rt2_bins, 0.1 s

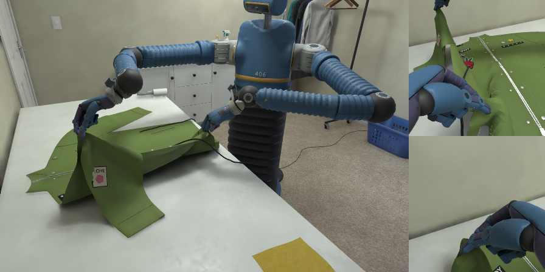R 982 -442 270, 69 2 -73, 3 -100 0, 0, tips 18 37 144, 15 53 140, 7 38 66, -10 36 58. L 561 -145 152, -34 -44 -83, -79 61 0, 0, tips 18 -44 144, 14 -59 142, 6 -37 67, -9 -36 58. Camera 1633 191 682, -85 -28 -45, -32 95 1

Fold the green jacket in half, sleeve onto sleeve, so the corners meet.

0 118 117 139 127 129 128 255 128 128 128 128 128 128 128 128 128 128 128 128 122 123 134 130 127 128 255 128 128 128 128 128 128 128 128 128 128 128 128
